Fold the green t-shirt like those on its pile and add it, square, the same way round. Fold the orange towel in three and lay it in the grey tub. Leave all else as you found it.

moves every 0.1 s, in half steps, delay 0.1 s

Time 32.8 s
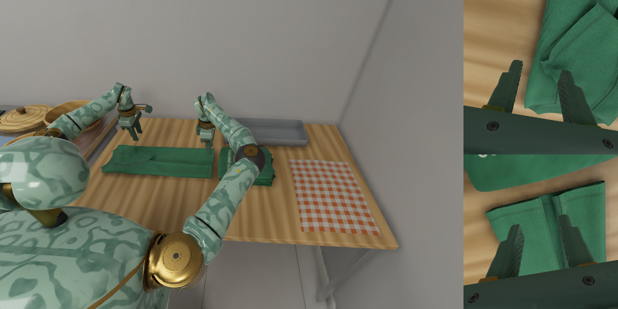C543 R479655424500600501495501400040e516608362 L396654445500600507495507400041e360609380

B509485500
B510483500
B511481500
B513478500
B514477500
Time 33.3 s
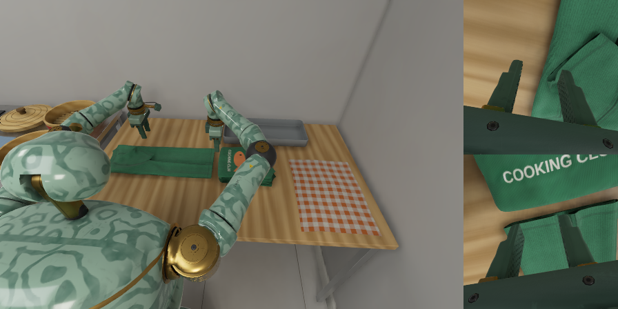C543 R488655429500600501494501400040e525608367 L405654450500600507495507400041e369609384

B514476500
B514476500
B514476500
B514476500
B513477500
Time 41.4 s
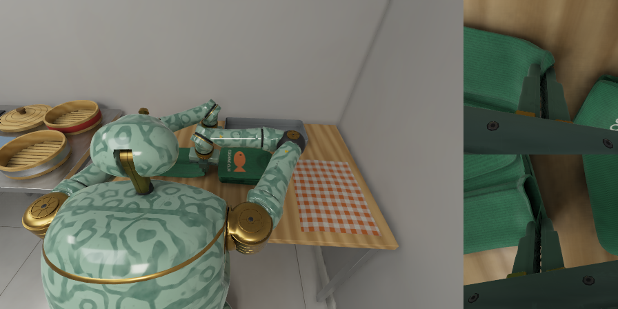C543 R474666406493597522600508496004e549610384 L476666438491599505599509495004e421616395

R475432499499502490500 L477432500499500490500
R468434500500500488500 L468436500500500488500
R465444500500500488500 L465444500499500490500
R465454500499502490500 L465452500498500492500
R472466500 L472466500500500493500
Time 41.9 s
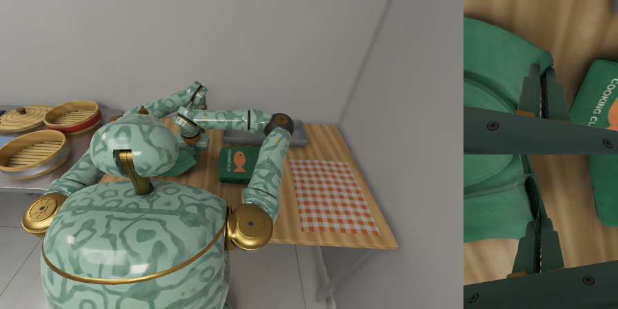C543 R466649407503598522600498495004e537595386 L469648439501600505600499495004e409607397

R479478500500500496500 L478476501500500496500
R489490498 L490488501
hold
R501498498 L501500498
hold
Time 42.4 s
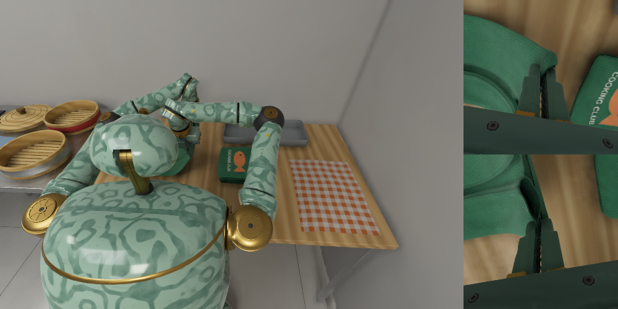C543 R462643407507598521600495494004e530591386 L464642439504600505600496495004e403605398

hold
hold
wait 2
B500503500
B500512500
B500525500
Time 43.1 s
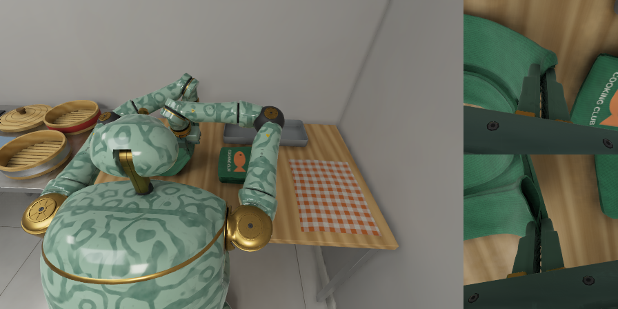C543 R461643407506598521600495494004e530590386 L463643439504600505600496495004e402605398

B500537499
B500547499
B500554499
B500560499
B500561499
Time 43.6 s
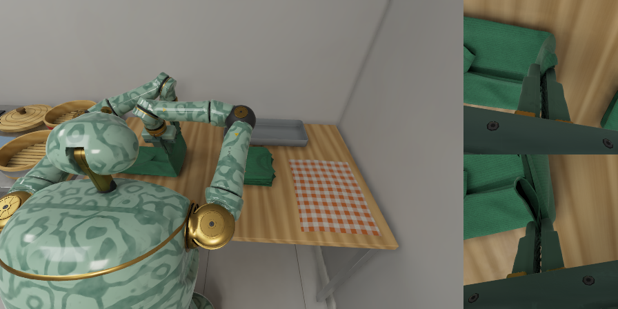C543 R437643408506598521600495494004e508591387 L439643440504600505600496495004e381605399

B500560499
B500556499
B500550499
B500541499
B500529500
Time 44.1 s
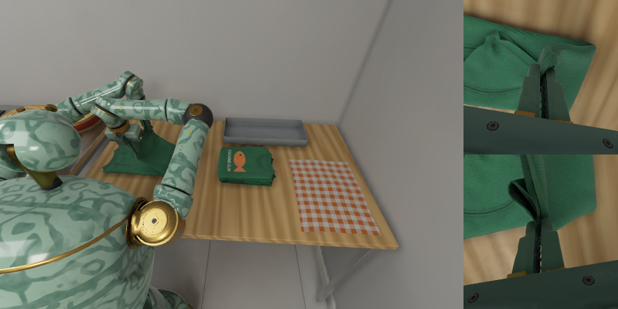C543 R406643410507597521600494494004e477590388 L409642442505600505600496494004e350605401

B500517500
hold
hold
B500500500
hold
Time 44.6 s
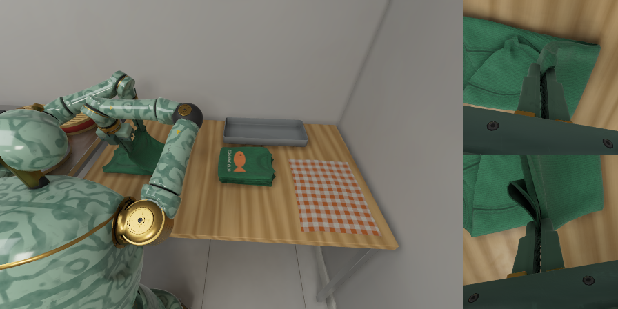C543 R400643410506598521600495493004e468590388 L403643442504600505600496494004e341605401

hold
hold
hold
hold
hold
hold
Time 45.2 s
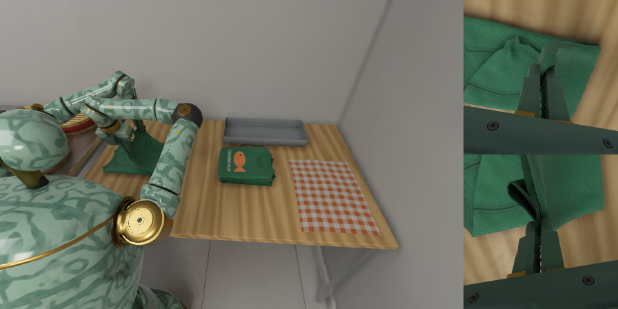C543 R400643410507598521600495493004e468591388 L403643442504600505600496494004e341605401

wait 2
Le498486496
Le497474494
Le498466492
Le499464490
Le502466489
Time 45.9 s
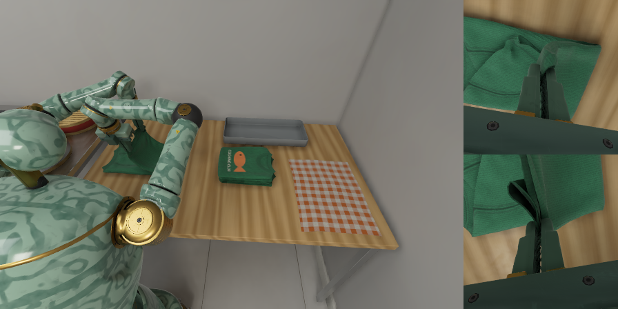C543 R400643410507598521600495493004e468591388 L403643442504600505600496494004e341600400

Le503466488
L498496499
hold
hold
L501498498
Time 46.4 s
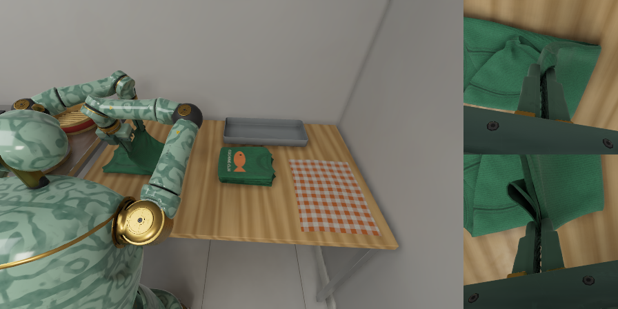C543 R400643410507598521600495494004e468591388 L403643443504600505600496494004e341593398

hold
hold
hold
R485492498 L485492498501500498500
R468486500499500497500 L467486497
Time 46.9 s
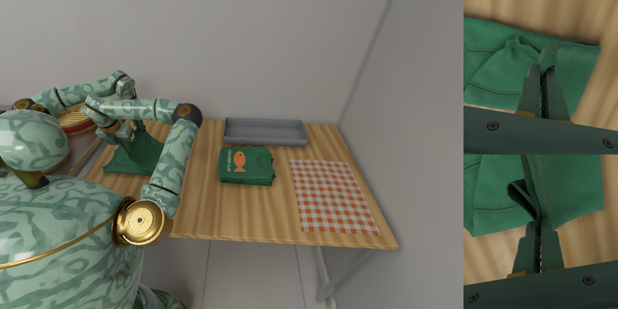C543 R400643410507598521600495493004e468591388 L402642442504600505600496494004e341593398

R449486500500500496500 L448486497500500496500
R440490500500500496500 L438490499499500495500
R440500500500500496500 L440498500499500495500
R446510501501500494500 L445508498500500493500
R450526503500500493500 L450526498500500493500
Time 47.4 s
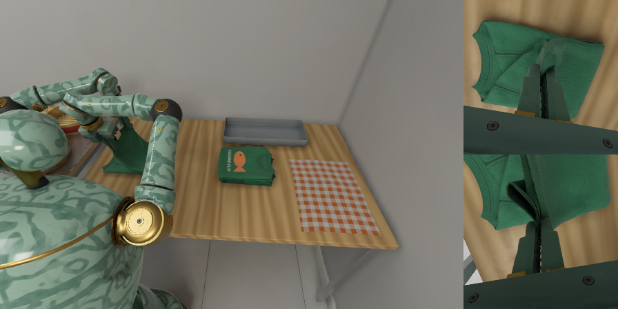C543 R385642411511597521599490493004e453588389 L388641442509599505599491494004e326592398

R452542502500500493500 L452540500500500493500
R464544502501500494500 L462544501499500495500
R477534500 L475536499500500496500
R489518498501500498500 L489518498499500497500
hold
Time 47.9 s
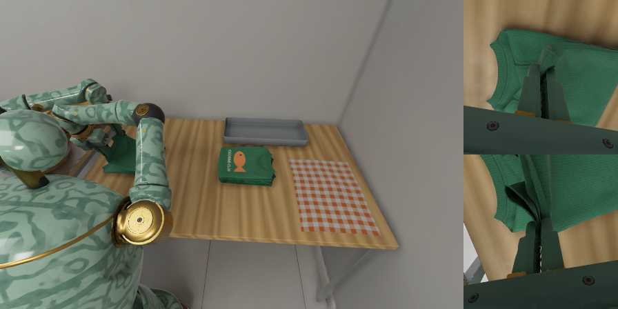C543 R375651411516596521599485493004e438592390 L378650443515599505599486494004e311599398

L501500498
hold
hold
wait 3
R493508500499502497500 L493508500501500498500
R486522501499502495500 L486522501501500494500
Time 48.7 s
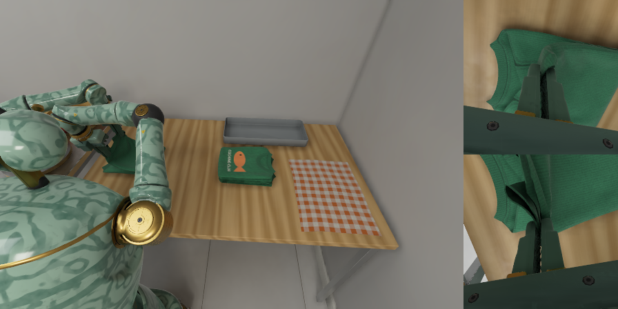C543 R375652411517596521599484493004e438592390 L378651443515599504599486494004e310600398

R480536502499500490500 L481536501499500490500
R479546504501500487500 L478546501498500487500
R483552502500502488500 L484552500500500488500
R488552500501502491500e467538501 L487552499500500488500
R495544501500502493500 L492542498501502491500
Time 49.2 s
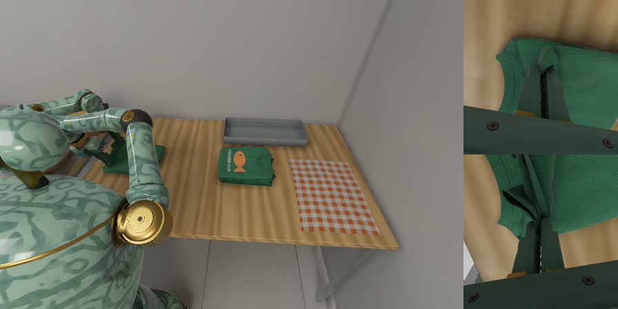C543 R370662412526595519597475492004e427598389 L373661443523597504597477494004e302608398

R496530500500500496500 L497530498500500496500
R498516499 L498516499499500497500
R501504498501500498500
hold
hold
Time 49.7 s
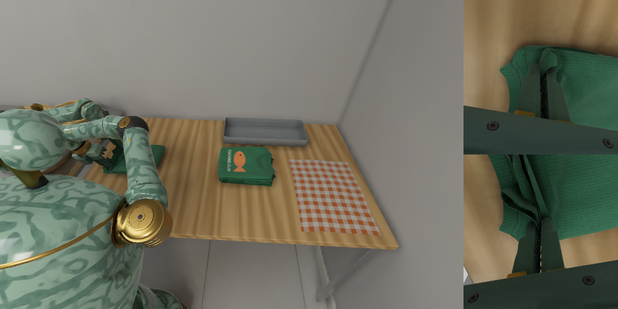C543 R369670412530593520595471491004e423603389 L372669443528596503596472494004e299614397

hold
hold
R491498499501498510516 L494498499501500510516
R484500500501498519522 L484500500502500520522
R479502500500498523500 L478502501501498522500
R475504499500498523504 L475502499501498522504
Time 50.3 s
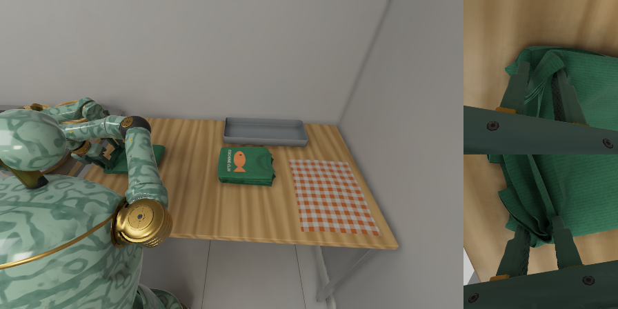C543 R368670412523595520597478492026e425604391 L370669443521598504598479494026e300611397

R472502500502498520500 L472502500501500522500
R471500502502498517504 L469498501501500519504
R472494500500498516500 L472492500502500517500
R477484500501498514506 L479484500501500514506
R492464498502498508500 L491464499
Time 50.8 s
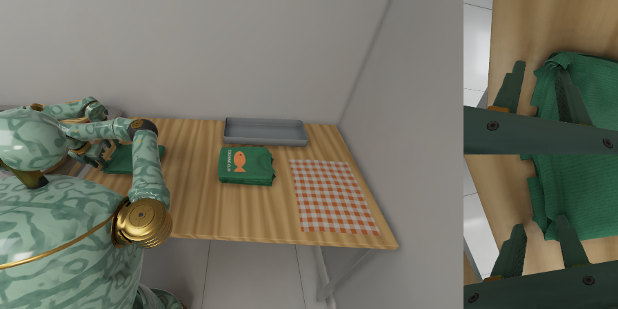C543 R360670413505598521600496494034e429608393 L362669444503600505600498494034e303606397

R502450497 L501448498501500503500
R504464498 L504464498
L503488499
hold
hold
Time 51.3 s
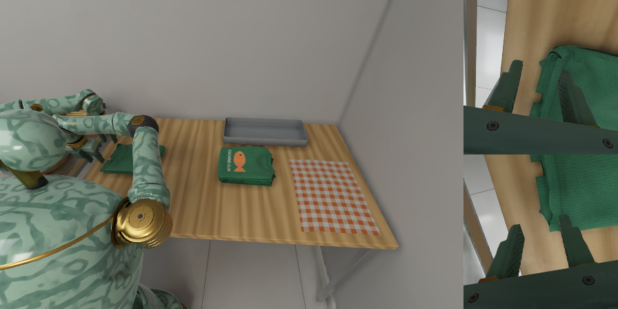C543 R359662413501598522600500494040e431604392 L362661444499600505600501494040e305601397

R526476495501500503503 L528476496501500503503
R554456495500500504504 L556458496500500504504
R570464495499500506500e577490510 L570464495501498505500
R569482494500498504500 L568480495501498505500
R568492495500498504500 L567492497500500504500
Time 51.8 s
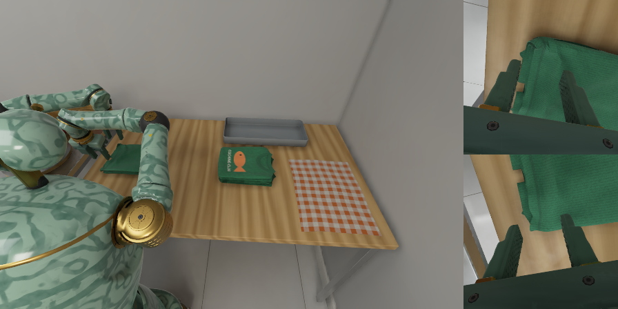C543 R369656412498598522600503494044e442601394 L372655443496600506600504495044e314597398

R570498495500500504500 L569498496500500504500
R571502493501500503500 L572502496
R572502496501500503500 L572502496501500503500
R572502496499500502500 L572502496502500504500
R576504493498500503500 L575504495502500504500
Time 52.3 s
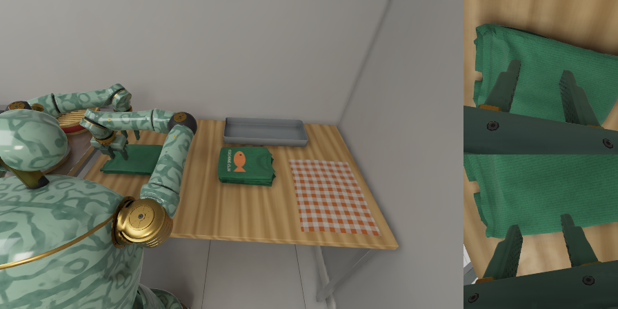C543 R389656411494597523600508495044e464602393 L391655442492600505600508495044e335597400

R576506493500500504500 L576506493502500504500
R575508495 L575510495500500504500
R570510495499500502500e569522473 L571510497501500503500
R561510494499500502500e562524474 L562508497502500504500
R544508496e545514478 L546508497
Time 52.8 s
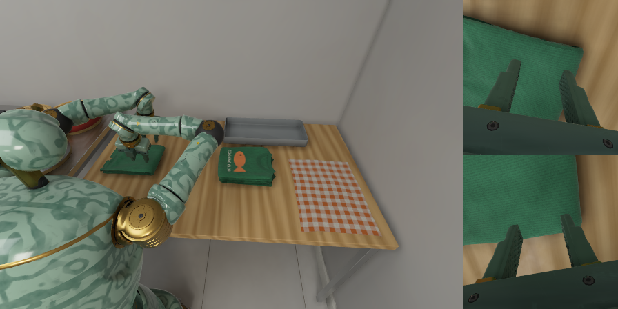C543 R409658410490597522599511495044e486606386 L412657441488599505599512495044e360602395

R530504497502500501500e530504480 L532504498e546530481
R514502499 L514502499
L503502499
hold
hold
